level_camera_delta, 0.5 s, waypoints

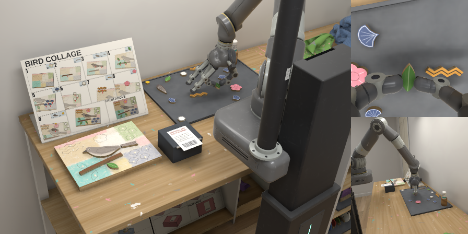R 197 1082 1672, -9 100 -3, -95 -10 -30, 14, tips 0 -21 157, 30 114 166, 0 16 159, -30 112 167. Base. Camera 1136, 2 60 80, 100 -3 0

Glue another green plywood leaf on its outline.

R415474424500500500486t500503499i500495502m500498499r500494503 B500500500
